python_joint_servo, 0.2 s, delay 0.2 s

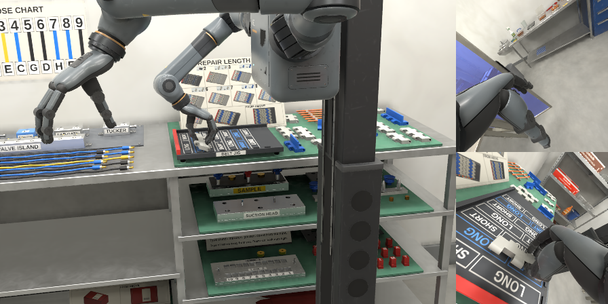R joints 6 93 -44 104 -88 89 14, 252 -419 70, -1 -1 -100, -100 0 1, 24, tips 16 29 123, 25 68 125, 6 71 125, -14 63 121. L joints 63 107 -60 105 -98 61 -135, 543 403 352, 0 0 -100, -92 -39 0, 96, tips 17 13 122, 29 -106 123, 6 -107 125, -18 -107 121. Torso joints 768. Base. Camera 413 1363 598, -13 -94 -31, -99 15 -3
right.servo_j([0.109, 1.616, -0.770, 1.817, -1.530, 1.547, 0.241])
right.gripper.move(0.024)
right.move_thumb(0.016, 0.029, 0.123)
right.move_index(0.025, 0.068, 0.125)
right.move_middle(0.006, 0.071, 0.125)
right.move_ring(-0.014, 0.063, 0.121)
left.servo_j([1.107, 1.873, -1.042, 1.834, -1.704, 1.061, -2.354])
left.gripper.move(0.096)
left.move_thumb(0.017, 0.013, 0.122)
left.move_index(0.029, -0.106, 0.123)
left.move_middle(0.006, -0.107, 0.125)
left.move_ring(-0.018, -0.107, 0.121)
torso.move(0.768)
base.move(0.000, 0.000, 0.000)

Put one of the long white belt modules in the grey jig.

right.servo_j([0.123, 1.589, -0.775, 1.792, -1.546, 1.557, 0.239])
right.gripper.move(0.009)
right.move_thumb(0.018, 0.038, 0.120)
right.move_index(0.025, 0.061, 0.123)
right.move_middle(0.006, 0.064, 0.123)
left.servo_j([1.108, 1.867, -1.041, 1.832, -1.708, 1.065, -2.352])
base.move(0.000, 0.000, -0.001)
